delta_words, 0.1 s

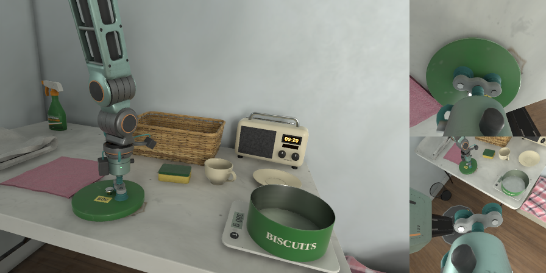R 127 -101 119, -37 72 58, 85 1 52, 40. L -192 330 541, -1 100 0, 47 1 -88, 0. Camera 349, 2 29 96, 100 -8 0

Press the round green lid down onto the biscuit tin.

R right 0 L right 1 up 33 tipaway 0
